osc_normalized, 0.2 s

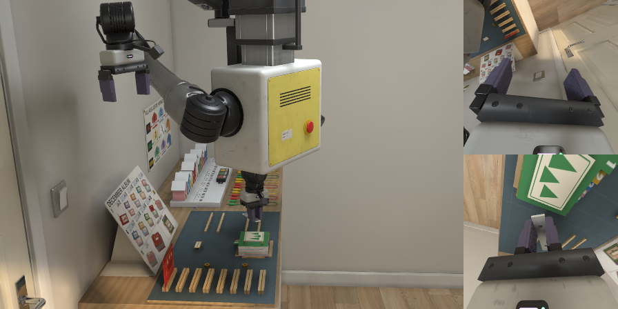R 246 -248 106, 1 0 -100, 40 92 0, 19. L 140 390 671, -3 -2 -100, -1 100 -1, 94. Base. Camera -829 1178 855, 61 -74 -27, -78 -63 -3

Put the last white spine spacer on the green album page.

[-0.140, 0.129, 0.026, 0.001, -0.006, 0.366, 1.00, 0.000, 0.000, 0.000, 0.000, 0.000, 0.000, -1.00, 0.000, 0.000, 0.000]
